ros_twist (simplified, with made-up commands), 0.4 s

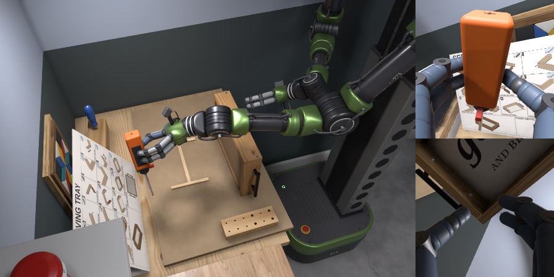R 433 -80 1055, 96 -18 -23, 29 69 66, 34, tips 0 -26 146, 12 24 147, -12 25 147. L 844 122 1174, 96 26 -12, 19 -90 -40, 35, tips 0 26 144, 12 -27 146, -12 -27 146. Base. Camera 817 758 1951, -16 -62 -77, -96 28 -3

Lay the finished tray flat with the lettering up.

right_twist: {linear: {x: 0.005, y: 0.029, z: 0.005}, angular: {x: -0.59, y: 0.09, z: 0.38}}
right_gripper: {position: 0.034}
right_thumb: {thumb_x: 0.000, thumb_y: 0.000, thumb_z: 0.000}
right_index: {index_x: 0.000, index_y: 0.000, index_z: 0.000}
right_middle: {middle_x: 0.000, middle_y: 0.000, middle_z: 0.000}
left_twist: {linear: {x: 0.000, y: 0.000, z: 0.000}, angular: {x: 0.00, y: 0.00, z: 0.00}}
left_gripper: {position: 0.021}
left_thumb: {thumb_x: 0.000, thumb_y: 0.000, thumb_z: 0.000}
left_index: {index_x: 0.000, index_y: 0.000, index_z: 0.000}
left_middle: {middle_x: 0.000, middle_y: 0.000, middle_z: 0.000}
cmd_vel: {linear: {x: 0.000, y: 0.000}, angular: {z: 0.000}}
